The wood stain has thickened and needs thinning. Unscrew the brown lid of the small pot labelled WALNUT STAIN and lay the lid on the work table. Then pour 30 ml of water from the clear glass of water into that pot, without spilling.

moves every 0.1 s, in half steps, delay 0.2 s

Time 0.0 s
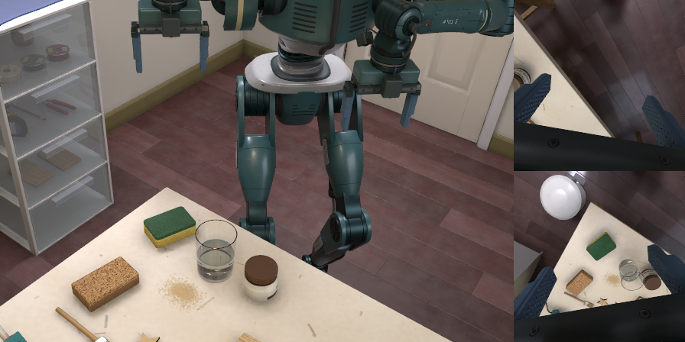C538 R466641508500600500599500517110e423598568 L565658490500600501599500517110e625614533

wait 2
R497500499501504497500
R493502499501512493500
R487504498501518488500
R485504497501524486500e488520511
R482506496504532482500e485524515
R480508492504538478500e482536514
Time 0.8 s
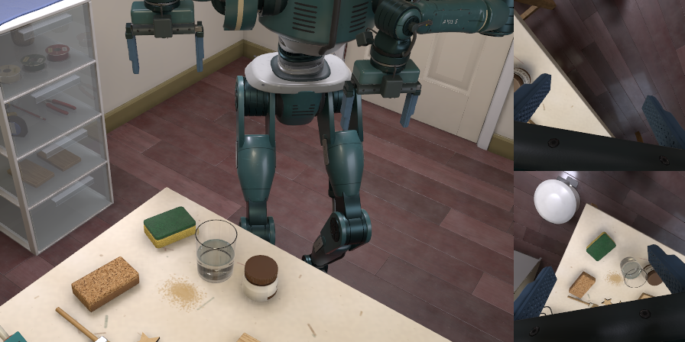C538 R464642507506600501600494507110e421601569 L565658490500600501599500517110e625614533

R479512491506542472500e481546515
R481516490510546468500e481556510
R484520488515546465500e482562505
R489526483519548463500e486566499
R498528479522548461500e490568494
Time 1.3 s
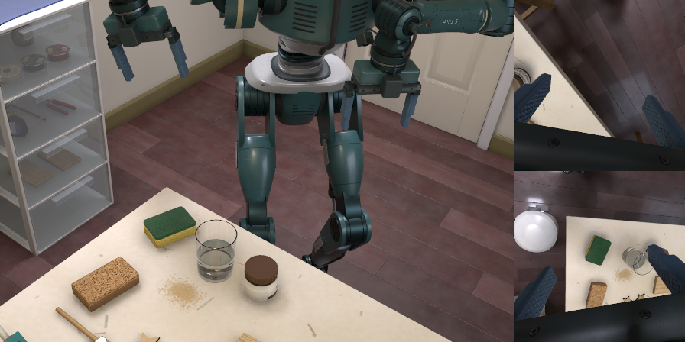C538 R459645505532595500590470468110e417611572 L565658490500600501599500517110e625614533

R508532473528548458500e492572481
R522532468534544457500e505574470
R534532462539538459500e509576457
R545532458545532460500e517568448
R560528452548528463500e526562438
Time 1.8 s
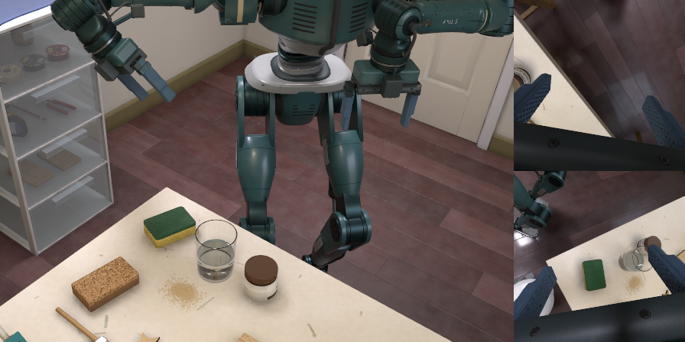C538 R461653498566575502551457425110e415631569 L565658490500600501599500517110e625614533

R572524448550524471500e535558434
R583524447552518479500e544546425
R591522445554514487500e552530418
R597522444551512498500e559514414
R601524446549510510500e566502415
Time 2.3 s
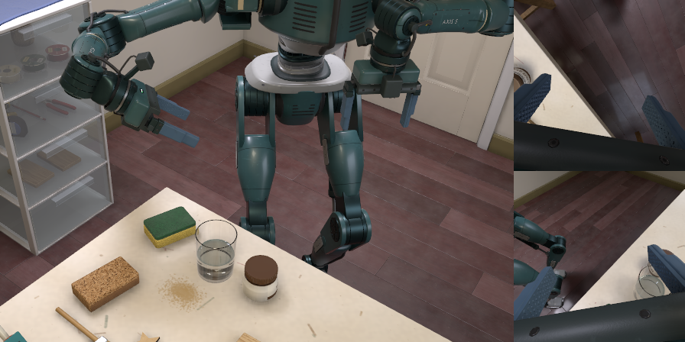C538 R480660484585550515523490403110e423648551 L565658490500600501599500517110e625614533

R598524450544508522500e571488417
R594524452538510534500e576476421
R586522452532512542500e578460429
R573522454524514549500e580450437
R557518454517518552500e578444447
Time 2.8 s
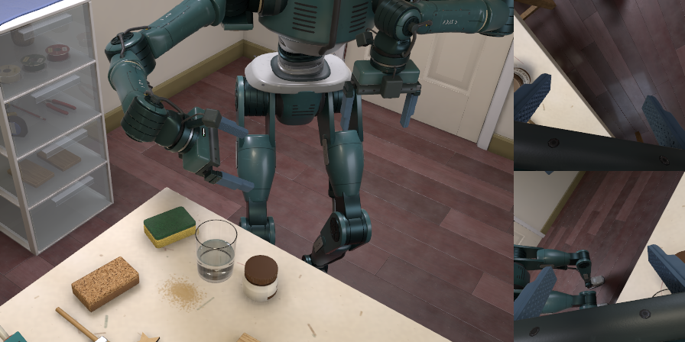C538 R507666470577556529511534407110e442647528 L565658490500600501599500517110e625614533

R539514454507520555500e573442459
R522508452499522557500e571446467
R506500452493522556500e570446474
R494492451489522551500e563448482
R486482453487522548500e559454491
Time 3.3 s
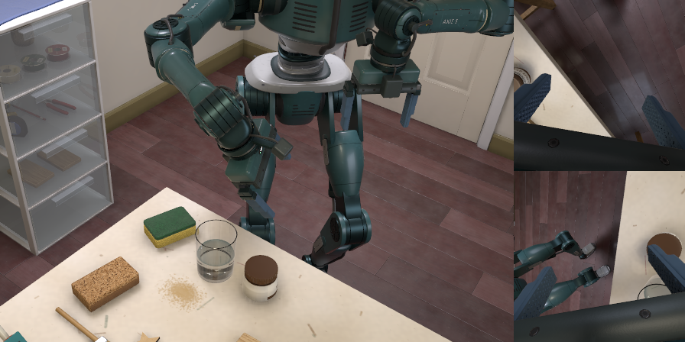C538 R519670457545586524473539412110e464632514 L565658490500600501599500517110e625614533

R482476458484520542500e551458493
R480474463484518538500
R481472469485516531500
R483474477487512523500
R489480483491508516500
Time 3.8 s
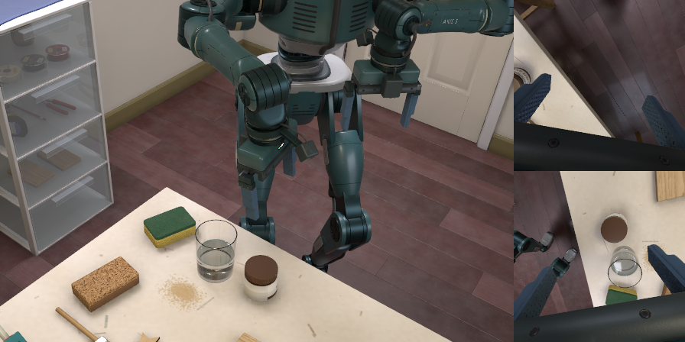C538 R515664445510599507446511417110e480620511 L565658490500600501599500517110e625614533

R493488490494504510500
hold
hold
hold
hold
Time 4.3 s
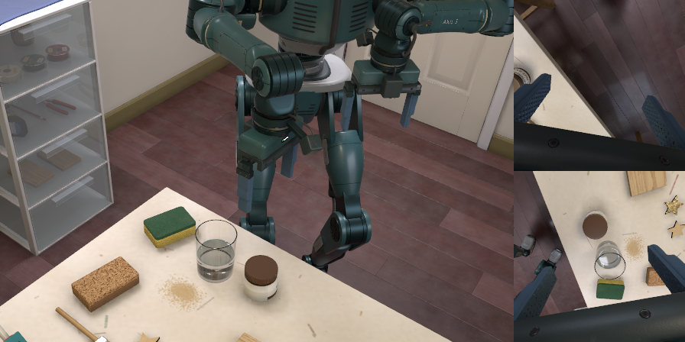C538 R512660442500600500441500419110e484616511 L565658490500600501599500517110e625614533

R500504500 L500504500
R500514500e501512502 L500514500e500514500
R500528500e503526501 L500528500e500530500
R502540499e500540500 L500540500e500540500
R502548499e497544499 L500548500e502544499
R500548500e497542499 L500546500e502542499
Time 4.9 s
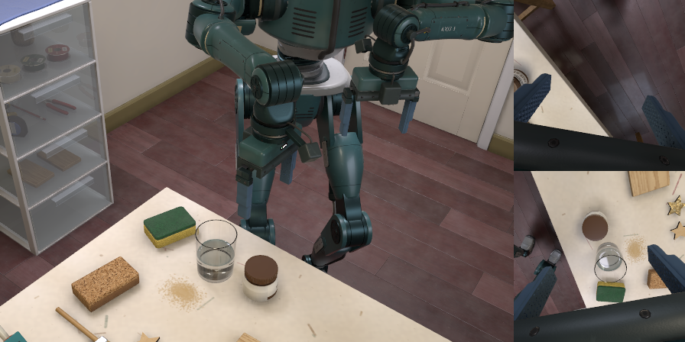C538 R512665442500600500441500419110e484619511 L565663490500600501599500517110e625617533

R500538500e498536501 L500538500e500536500
R500534500e498534501 L500534500e500536500
R498532501e500534500 L500534500e500534500
R500536500e500536500 L500536500e498536501
R500536500e500538500 L500536500e498538501
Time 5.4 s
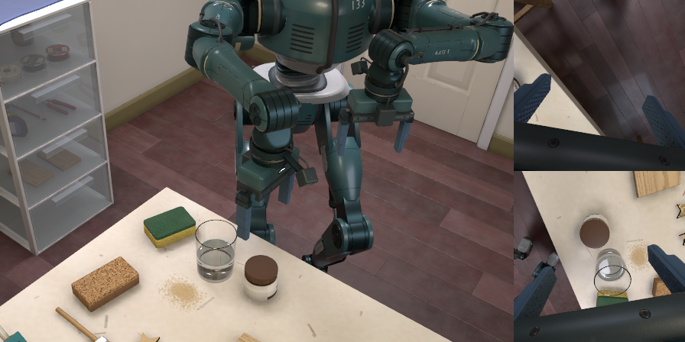C538 R512676442500600500441500419110e483630511 L565674490500600501599500517110e625628533

R500538500e500540500 L500538500e500540500
R500540500e500540500 L500540500e500540500
R500540500e500540500 L500540500e500540500
R500536500e503538501 L500536500e498538501
R500526500e505532502 L500526500e498532501
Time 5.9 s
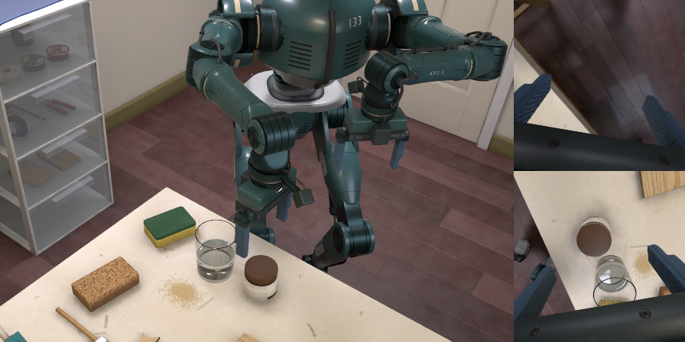C538 R512687442500600500441500419110e483641511 L565685490500600501599500517110e625639533

R500510500e503516501
hold
hold
R500504500
hold
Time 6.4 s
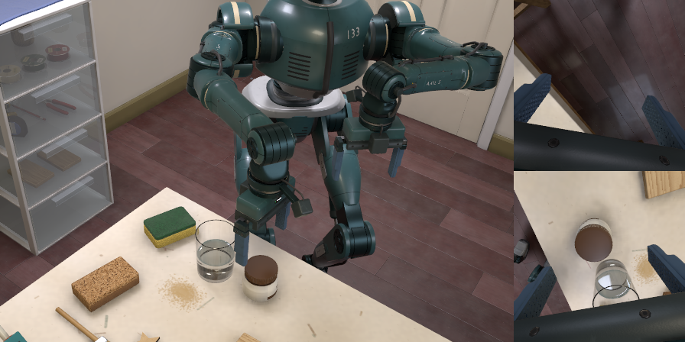C538 R512691442500600500441500419110e484647511 L565689490500600501599500517110e625645533

R500502500500504500497 L497502499501500502500
R500500500500520500500 L486506491504494516500
R500500500500540500496 L469510480508486532496
R500500500500566500500 L451514467516474551500
R500502500499586498497 L434518458522464567500
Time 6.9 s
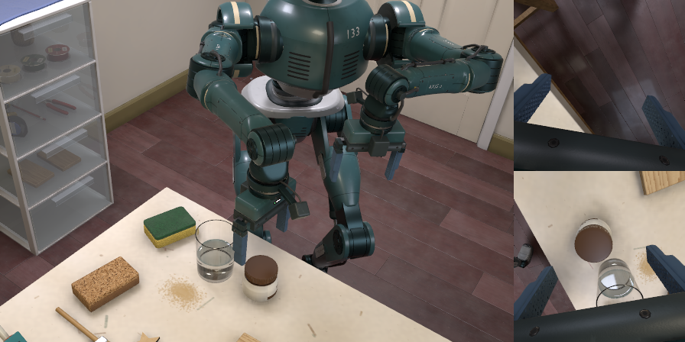C538 R512691442500600500433500426104e484647511 L563690489492600503598508521109e625646533

R500502500499596498500 L431518451527456572500
R500500500500598500497 L433516447529450566495
R500498500500598500500 L432514445531446563500
R502500499500598500500 L436512444532444560500e496566505
R500500500499598498500 L439512442534440555500
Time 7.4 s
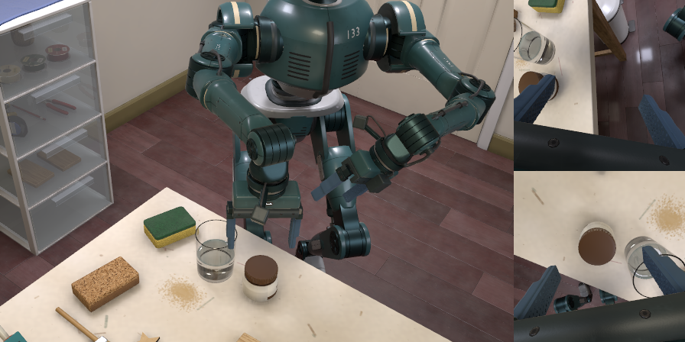C538 R512691442500600500400500501098e484647511 L546694476435575508563548561101e625665531

R500500500499598498495 L441514441536436551496
R498500501500598500500 L444520442537434548500
R500502500502598499497 L449530443538432546500
R500500500499596498500 L459540449538432541500
R500500500500596500497 L466550457538432537500e496518505
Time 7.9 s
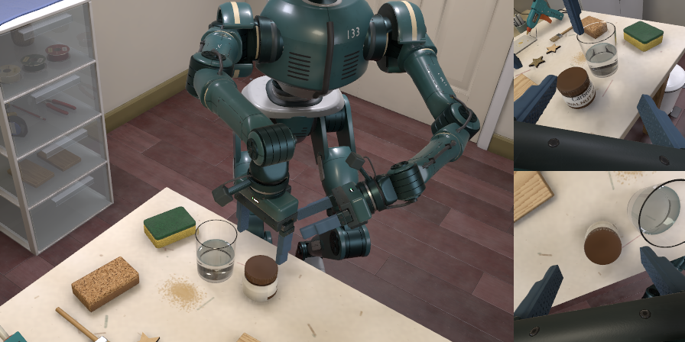C538 R512691442500600500441500580090e484647511 L530700460410538478492536593097e622682533

R500500500500586500500 L476542472528448528500
R500500500500574500500 L485530485518464517500
R498500501499570498497 L492524493513474511500
R500500500499580498500 L497514495508486507500
R500500500500588500500
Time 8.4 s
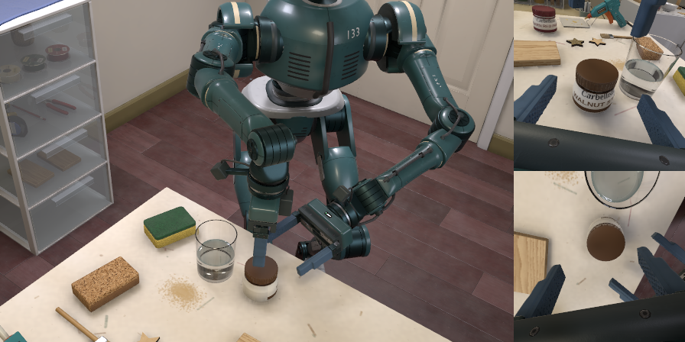C538 R512692442500600500517500599084e484646511 L523710451421526444443503582097e620685533

R502500499502578499500 L502502499
R500500500502558499500
R498500501500532500500
R500500500500512500497
hold
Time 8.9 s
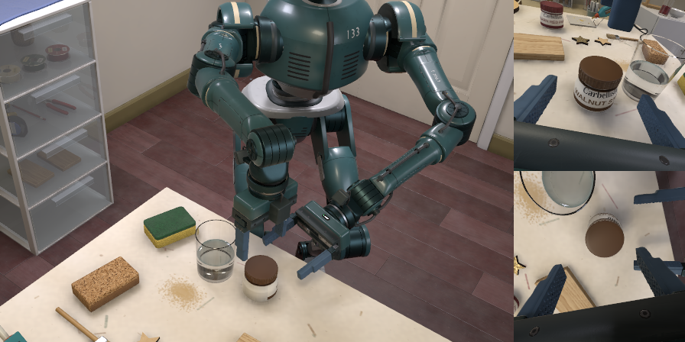C538 R512692442500600501574500567084e485646511 L524712451423526442439500580097e620679532

hold
L500500500500498500500
hold
hold
hold
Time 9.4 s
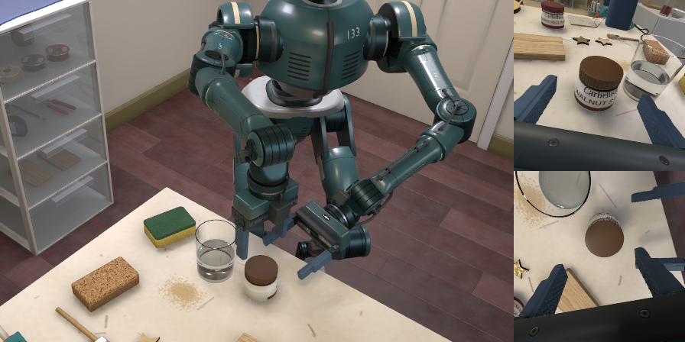C538 R512691442500600500576500565081e485646511 L524711451424526441439500579097e620677531

R502522504500496500500 L486508491500500500493
R504544507500492500497e476508502 L474518480500500500486e464556505
R505564509500490500500 L464526471e442570510
R506568508500490500500 L462526468500500500495e425564513
R503560505 L467524472
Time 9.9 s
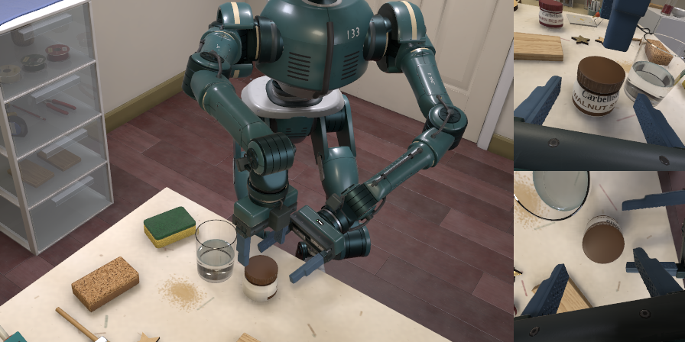C538 R513698443500600500573500568078e482647511 L520714448424526441439500579083e616682532

R501544502 L473518478
R501530502 L481510485
R501520502500498500500 L486508491
L494504494
R500502500
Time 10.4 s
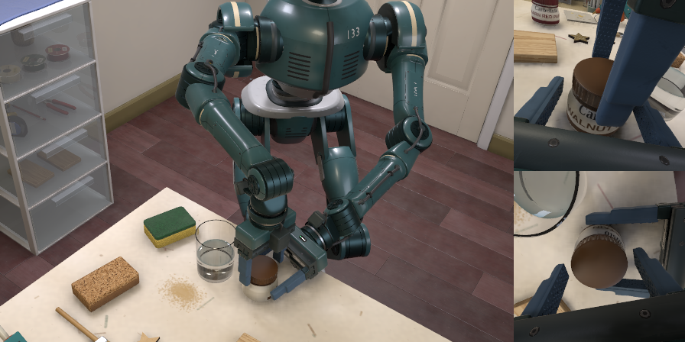C538 R514711444500600500571500571078e479653511 L512719442423526441439500579082e598693535

hold
R500500500499500498460 L500500500500500500460
R500500500500500500460 L500500500500500500460
R500500500500500500460 L500500500500500500460
R502500499500500500460 L500500500500500500460
